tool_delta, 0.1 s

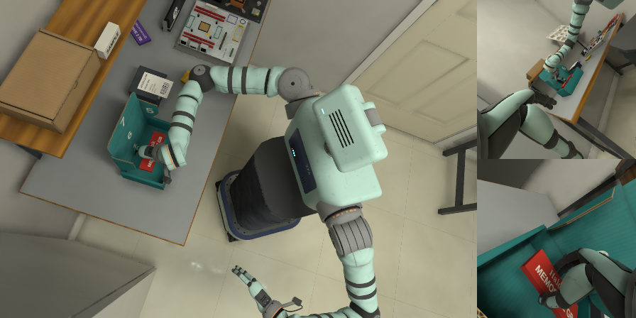R -116 1069 328, 5 98 20, -96 0 27, 40, tips 13 12 105, 18 64 105, 3 65 105. L 209 1007 -82, -34 89 29, 59 44 -67, 81, tips 13 11 103, 18 -89 104, 4 -89 106. Base. Camera 1961, 18 94 29, 98 -19 0

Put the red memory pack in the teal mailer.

R506500528500500500485t501513499i500492499m500496499 L500500500500500500500t500500500i500500500m500500500 B500500500
